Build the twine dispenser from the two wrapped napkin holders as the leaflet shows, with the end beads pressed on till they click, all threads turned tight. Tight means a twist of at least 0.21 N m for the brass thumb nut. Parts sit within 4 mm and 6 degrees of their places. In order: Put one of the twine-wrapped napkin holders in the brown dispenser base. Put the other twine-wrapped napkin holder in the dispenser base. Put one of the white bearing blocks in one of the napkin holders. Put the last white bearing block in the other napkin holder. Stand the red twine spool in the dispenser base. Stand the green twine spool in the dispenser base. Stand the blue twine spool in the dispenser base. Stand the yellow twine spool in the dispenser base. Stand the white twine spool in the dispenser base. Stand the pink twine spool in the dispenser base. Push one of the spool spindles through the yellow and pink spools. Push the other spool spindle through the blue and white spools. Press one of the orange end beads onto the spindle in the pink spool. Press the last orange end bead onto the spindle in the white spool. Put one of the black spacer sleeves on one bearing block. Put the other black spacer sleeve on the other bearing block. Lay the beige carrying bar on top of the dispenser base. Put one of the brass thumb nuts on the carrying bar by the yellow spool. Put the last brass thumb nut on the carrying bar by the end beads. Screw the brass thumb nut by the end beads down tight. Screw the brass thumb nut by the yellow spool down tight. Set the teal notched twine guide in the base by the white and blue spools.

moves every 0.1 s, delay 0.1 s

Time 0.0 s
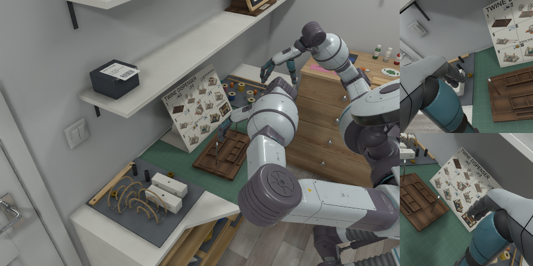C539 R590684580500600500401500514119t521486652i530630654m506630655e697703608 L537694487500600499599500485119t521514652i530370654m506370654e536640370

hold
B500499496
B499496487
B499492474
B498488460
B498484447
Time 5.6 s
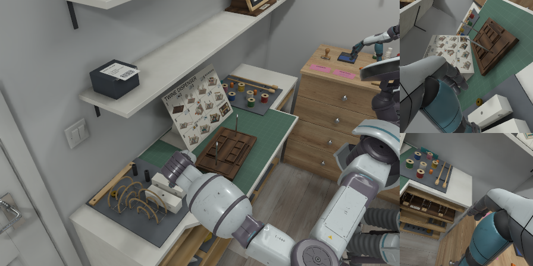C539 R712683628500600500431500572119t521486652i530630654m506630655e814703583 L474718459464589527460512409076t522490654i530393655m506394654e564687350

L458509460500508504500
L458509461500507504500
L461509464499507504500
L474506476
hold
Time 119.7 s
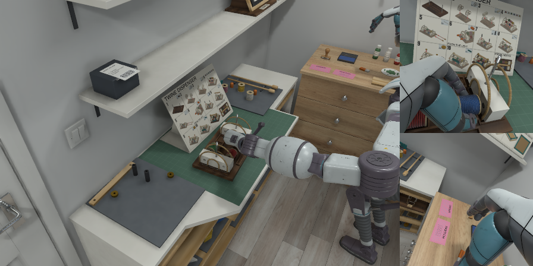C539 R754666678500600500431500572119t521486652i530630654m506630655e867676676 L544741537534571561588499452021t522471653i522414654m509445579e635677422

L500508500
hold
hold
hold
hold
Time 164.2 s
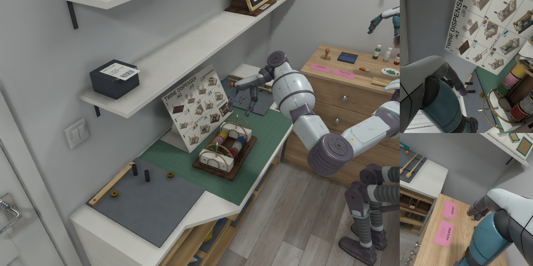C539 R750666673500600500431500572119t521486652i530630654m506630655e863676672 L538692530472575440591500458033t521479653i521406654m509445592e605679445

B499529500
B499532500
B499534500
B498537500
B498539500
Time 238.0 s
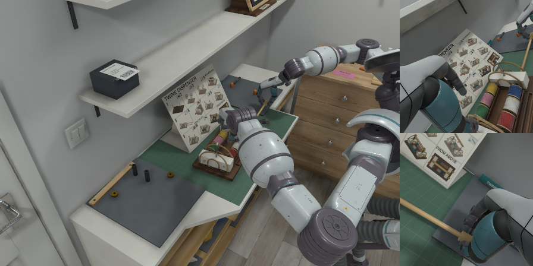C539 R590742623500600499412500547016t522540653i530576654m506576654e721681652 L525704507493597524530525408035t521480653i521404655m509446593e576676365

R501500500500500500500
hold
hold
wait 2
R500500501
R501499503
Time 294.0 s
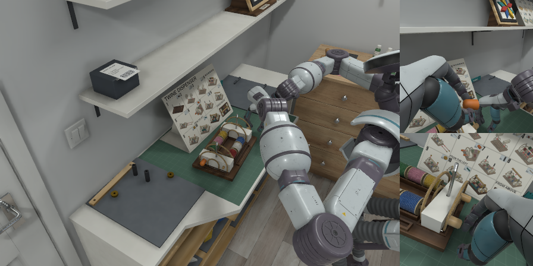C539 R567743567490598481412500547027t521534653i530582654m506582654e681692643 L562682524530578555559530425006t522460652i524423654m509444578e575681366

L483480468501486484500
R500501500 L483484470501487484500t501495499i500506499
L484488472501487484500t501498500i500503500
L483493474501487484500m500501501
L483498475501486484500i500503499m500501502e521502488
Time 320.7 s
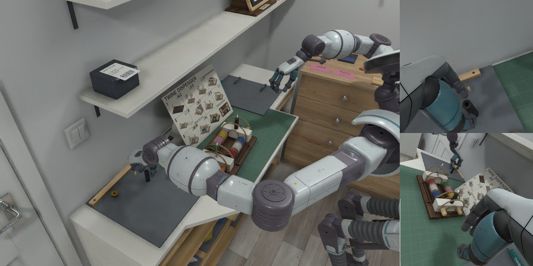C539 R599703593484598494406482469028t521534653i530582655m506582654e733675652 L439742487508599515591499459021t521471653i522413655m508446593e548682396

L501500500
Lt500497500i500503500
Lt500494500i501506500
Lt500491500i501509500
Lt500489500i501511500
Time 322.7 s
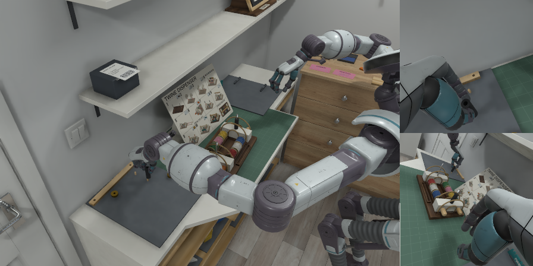C539 R599703593484598494406483469028t521534653i530582655m506582654e733675652 L442735488508599515591499459004t521460653i524426655m509446580e549682395

L540468511500503500500
L542469513500503500500
L542471513
L543473513500502499500
L547472514
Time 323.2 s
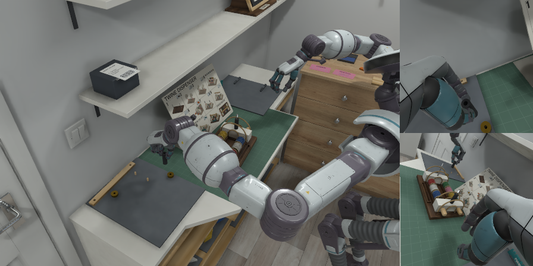C539 R599703593484598494407482469028t521534653i530582655m506582654e733675652 L461720494507599515590500456004t521460653i524426655m509445579e555681387

L550472515500502499500
L552474515
L552477515
L551482513
L550485513500501498500
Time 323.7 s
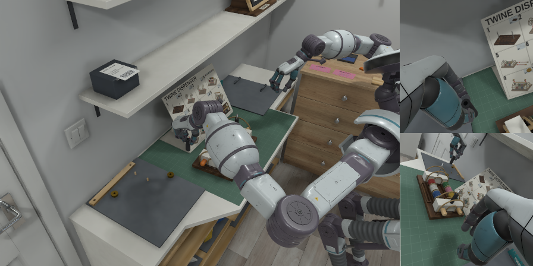C539 R599703593484598494407482469028t521534653i530582655m506582654e733675652 L486707501507599515589501455004t521460653i524426655m509445579e559681382

L551486512
L551488512499502498500e501502497
Re501497499 L549489511e501502498
L537494508e500502499
L520499505e501500498
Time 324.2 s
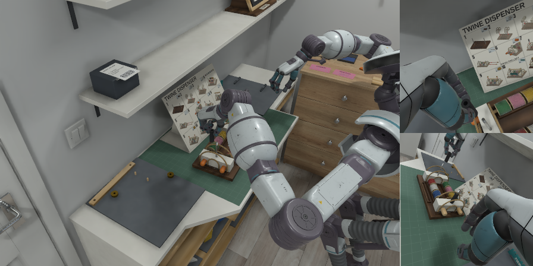C539 R599703593484598494407482469028t521534653i530582655m506582654e733675652 L511701506508599514588500453004t521460653i524426655m509445579e561682379

L507505501e501501498
Le500500499
hold
hold
hold
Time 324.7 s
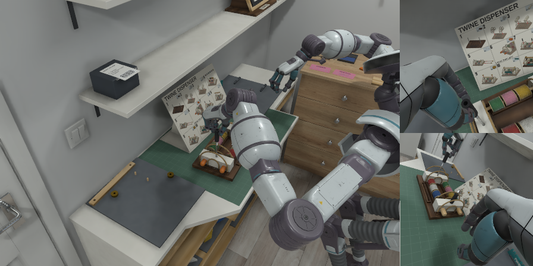C539 R599703593484598494407482469028t521534653i530582655m506582654e733674652 L514702507509599514588499453004t521460653i524426655m509445579e561682379

L500500501
L500503501501500500500
L500505500
L500506499501500500500
L500505500
L500506500
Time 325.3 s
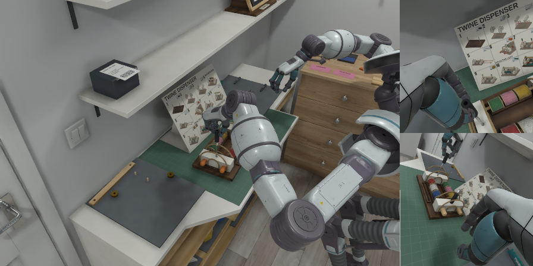C539 R599703593484598494407482469028t521534653i530582655m506582654e733674652 L514703507509598515588499453004t521460653i524426655m509445579e562682378

L500506500
L500506500
L500506500
hold
hold
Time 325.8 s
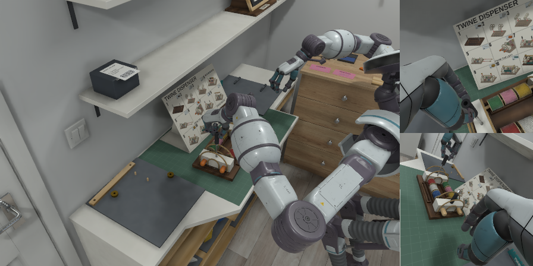C539 R599703593484598494407482469028t521534653i530582655m506582654e733674652 L514706507509598515588499453004t521460653i524426655m509445579e563683378

hold
L500512500
L500525500
Re500500499 L500534500e506507494
L500533500
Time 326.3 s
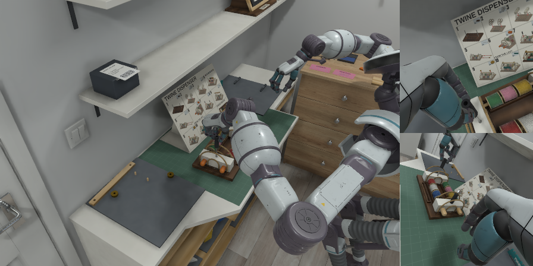C539 R599703593484598494407482469028t521534653i530582655m506582654e733674652 L514713507509598515588499453004t521460653i524426655m509445579e564683377

L500527500501501500500
L500524500
L500517500
L500513500
L500507500
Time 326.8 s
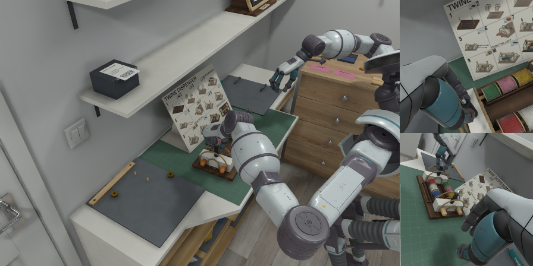C539 R599703593484598494407482469028t521534653i530582655m506582654e733674652 L515725507510598516588499452005t521460653i524426655m509445579e565685375

Lt503491498m500499500
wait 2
Lt502496499i501504499
Lt499500500i500500501m500501500
Lt500501500i500499500
hold
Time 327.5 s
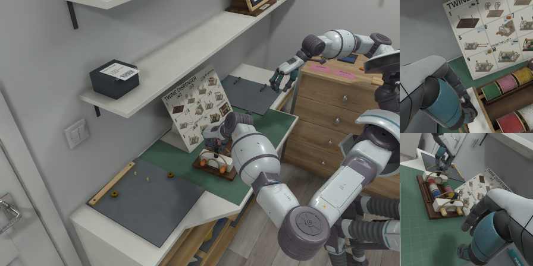C539 R599703593484598494407482469028t521534653i530582655m506582654e733674652 L515726507509598516588499452006t522461653i524425655m509444579e566685374

Lt500501500i500499499
Lt500501500
Lt500505500i499495500m500500501
Lt500506500i499493500m500502504
Lt500504500m500501509
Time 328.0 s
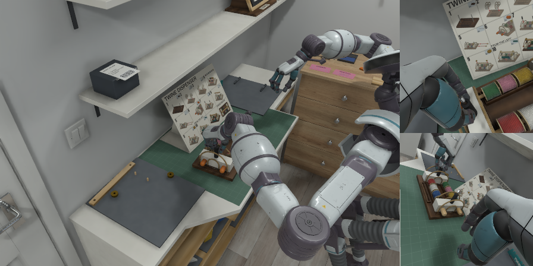C539 R599703593484598494407482469028t521534653i530582655m506582654e733674652 L515726507509598516588499452009t521464653i524423655m509445579e566685374

Lt500501500m500501506
L500490500t500499500m500500503
L500473500m500500503
L495465496499497500500t500503500i499497500
L487473489498492500500t500505500i499495500m500500503
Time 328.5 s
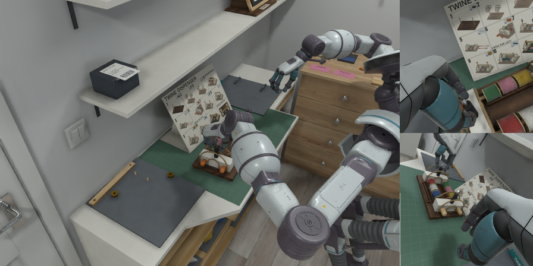C539 R599703593484598494406482469028t521534653i530582655m506582654e733674652 L514722507509598516588499452015t521467653i523417655m509447587e565685375

L476488481497486500500t500505500m500500503
L467499475497483499500
L460504473497481500500m500499502
L454506474496480500500m500499502
L452507478496480500500
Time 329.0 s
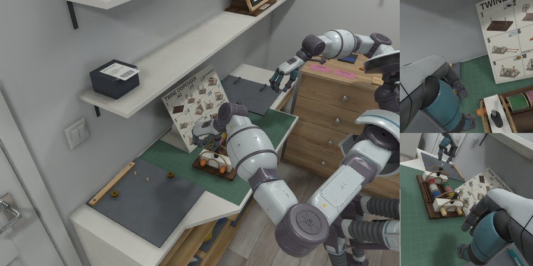C539 R599703593484598494407482469028t521534653i530582655m506582654e733674652 L502715498507599514596497473023t521472653i522412655m509447592e565684376

L452506482496480500500
L452506484496480501500
L450506485495481501500
L448507485495481501500
L446509486496481501500e479494527
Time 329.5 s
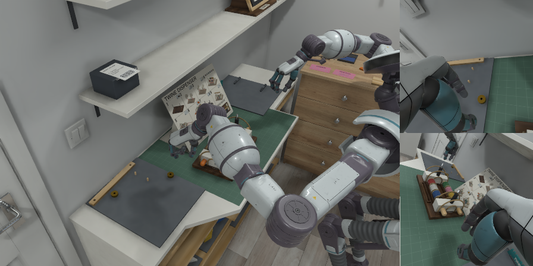C539 R599703593484598494406482469028t521534653i530582655m506582654e733674652 L477718488503599510600496507023t521472653i522412655m509446593e558682383

Re501498501 L445510486496481501500e479492529
L445511485496481501500
L445512484496484501500
L445514485497488502500
L446517485497491502500
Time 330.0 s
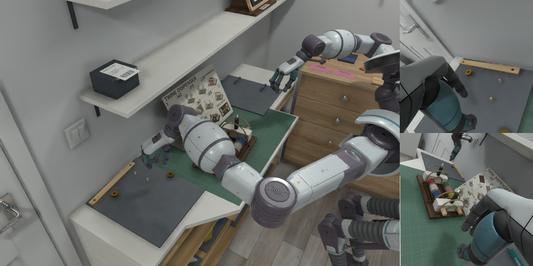C539 R599703593484598494406482469028t521534653i530582655m506582654e734674652 L450723480502600504593497538023t521472653i522412655m509446593e548679398

L447518484498491502500e484497530
L447519484498491501500e484498534
L447519484498492502500e483497537
L448521484498492502500e484502541
L447519484498492502500e483504549
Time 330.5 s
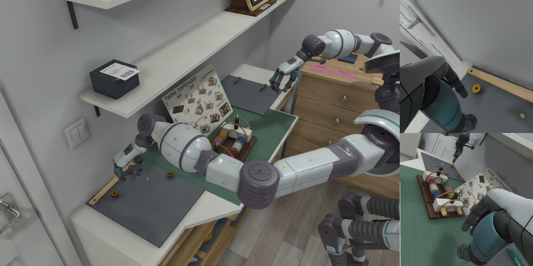C539 R599703593484598494406482469028t521534653i530582655m506582654e733674652 L424732472502600501586498552023t521472653i522412655m509446593e539678415

L459516487498494502500e486504543
L478510493
L494502498499499502500
hold
L500499500
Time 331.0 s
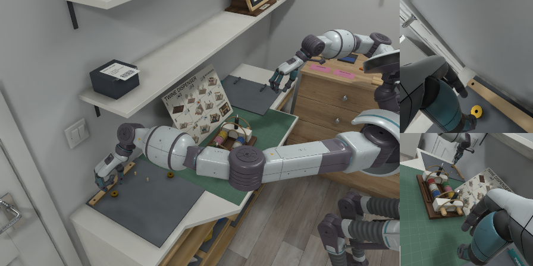C539 R599703593484598494406483469028t521534653i530582655m506582654e733674652 L408738467501600499581500559023t521472653i522412655m509446593e534679431

L499504500
L499518501
L499531500
L500533500
L500524500
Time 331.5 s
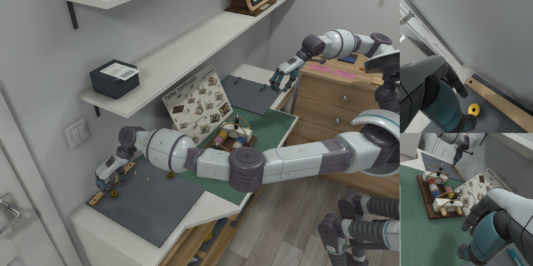C539 R599703593484598494407482469028t521534653i530582655m506582654e734674652 L408743467500600499581500559023t521472653i522412655m509446593e534682431

L500512500
hold
hold
Lt500498500i500502500
Lt500495500i500506500
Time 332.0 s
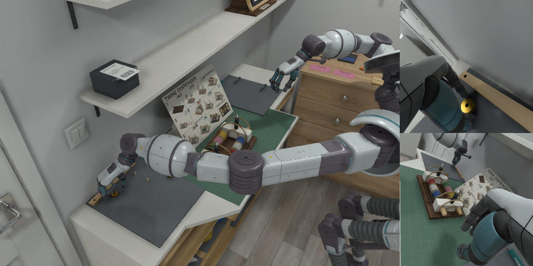C539 R599703593484598494407482469028t521534653i530582655m506582654e734674652 L408750467500600499581501559023t521472653i522412655m509446593e534684431

Lt500492500i501509500
Lt500490500
Lt500496500i501506500
Lt500501500i500502500
Lt501498499i501506498m500500499
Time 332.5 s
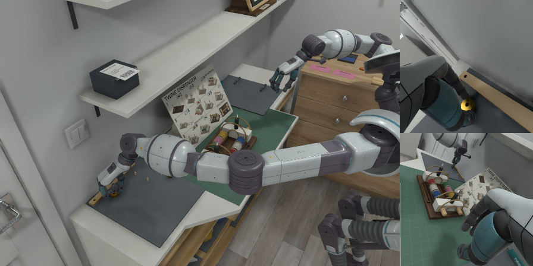C539 R599703593484598494407482469028t521534653i530582655m506582654e734674652 L408749467500600499581501559012t521465653i523419655m509446593e534684431

Lt501494498i501509497m500501496
Lt501491498i501509498
Lm500500496
Lt501491498m500500496
Lm500500496
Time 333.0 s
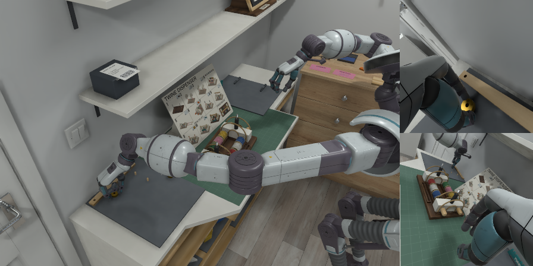C539 R599703593484598494407482469028t521534653i530582655m506582654e734674652 L408750467500600499581501559011t521465653i523421655m509446588e533684431

Lm500500496
hold
L502497499m500500496
L507489497
L517486493m500499497
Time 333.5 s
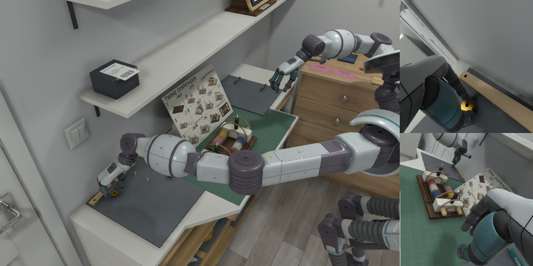C539 R599703593484598494406482469028t521534653i530582655m506582654e734674652 L408749467500600499581501559010t521465653i523421655m509446582e534684431

L531489485
L541494480e519495446
L545496478m500499498e523496445
L539501483
L526507489
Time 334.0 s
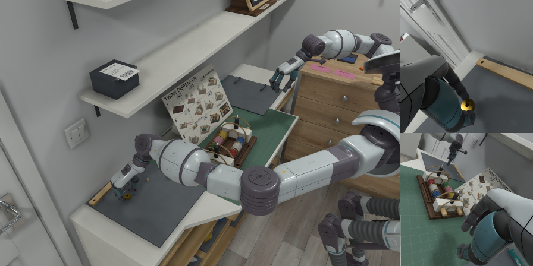C539 R599703593483598494407482469028t521534653i530582655m506582654e733674652 L425745459499600499581501559011t521465653i523421655m509445579e541682409

L513511494
L504507498500500499500
hold
hold
hold
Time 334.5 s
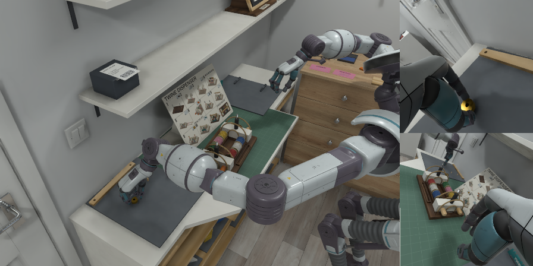C539 R599703593484598494406482469028t521534653i530582655m506582654e734674652 L430748457500600499581501559011t521465653i523421655m509444578e545683402

L501500500
L500502500
L500504500
L500505500
L500505500
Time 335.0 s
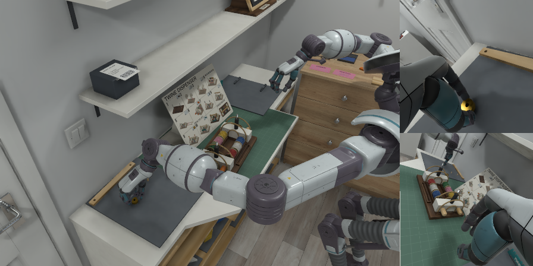C539 R599703593484598494406482469028t521534653i530582655m506582654e734674652 L430749456500600499581501559011t521465653i523421655m509444578e545683402

L500504500
L500504500
L500500500
hold
hold
hold
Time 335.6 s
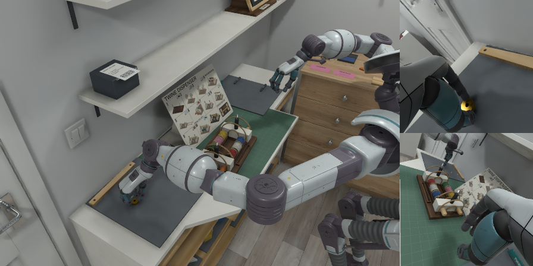C539 R599703593484598494407482469028t521534653i530582655m506582654e734674652 L430750456500600499581501559011t521465653i523421655m509444578e545683402

hold
hold
Lt501493499
Lt501497499i501503499
Lt500500499i500499500
Lt500501500
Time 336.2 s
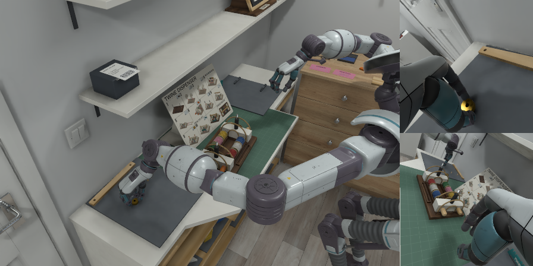C539 R599703593484598494407482469028t521534653i530582655m506582654e734674652 L430750456500600499581501559012t521465653i523421655m509444578e545683402

hold
Lt500501500i500499500
Lt500501500i499498500
Lt500506500i499493500m500501502
Lt500506500i498490499m500501507
Li499492499m500501510
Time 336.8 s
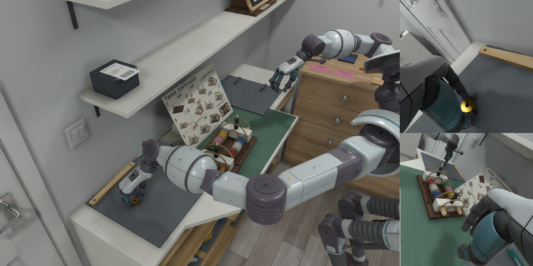C539 R599703593484598494407482469028t521534653i530582655m506582654e734674652 L430750456500600499581501559017t521469653i523417655m509445579e545683402

Lt501501500i500498500m500501509
L499489500m499500507
L497473501t500499500i500499500m499499505
L489470503503497503500t500495500i500502500
L480480507506493507500t500496500i500504500
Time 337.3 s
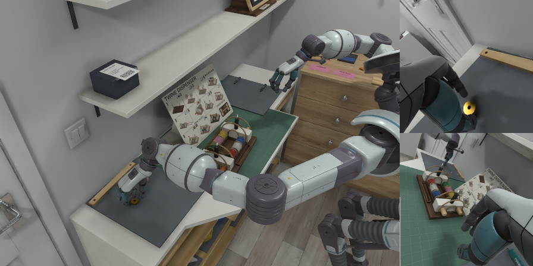C539 R599703593484598494406482469028t521534653i530582655m506582654e734674652 L430746456500600499581501559024t521472653i522410655m508446592e545682402

L471493509508490509500t500496500
L465499511509488511500i500504500
L462502510510487512500t500499500i500502500
L462502511510488512500t500502500i500499500e490500525
L463501511510488512500t500501500i500499500
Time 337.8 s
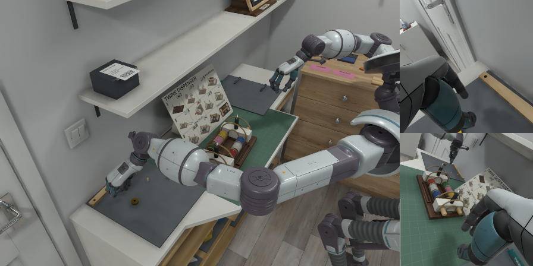C539 R599703593484598494406483469028t521534653i530582655m506582654e733674652 L415740461484598512570503572017t522467653i523415655m508445593e540683411

L463500512510488513500t500497500i500504500m500500499
L463503512510487513500t501493499i501508499m500501496
L463503511510488513500t500501500i499500500m501500500
L473502508507491509500t500502500i500499500m500500502
L487501504503495505500
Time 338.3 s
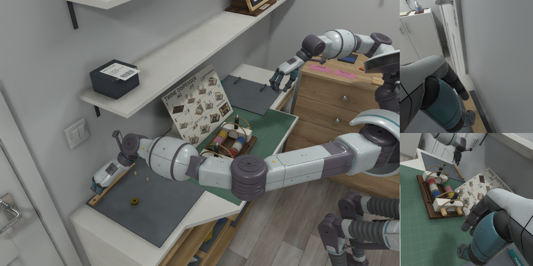C539 R599703593484598494406483469028t521534653i530582655m506582654e734674652 L395740468462590523553501585012t522465652i523419654m509446591e535685427

hold
hold
hold
L498511501
L497520502
